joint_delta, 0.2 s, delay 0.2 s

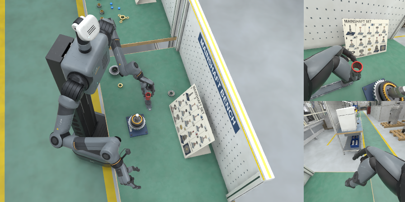R joints -12 41 18 124 20 -74 94, 514 -501 404, 62 25 -74, 29 -95 -8, 48, tips 17 2 124, 28 90 125, 6 44 75, -13 40 66. L joints -20 49 -45 127 -24 -42 118, 390 119 192, 24 -60 -77, -88 -47 9, 19, tips 17 -20 123, 25 -67 125, 6 -45 64, -14 -43 57. Torso joints 860. Base. Camera 612 -867 1922, -9 48 -87, 95 30 6

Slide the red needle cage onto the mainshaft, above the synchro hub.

R499499500500500501500501t500500500i500500500m500500500r500500500 L575468391537515442428485t504480495i499520493m500500500r500500500 B500500500
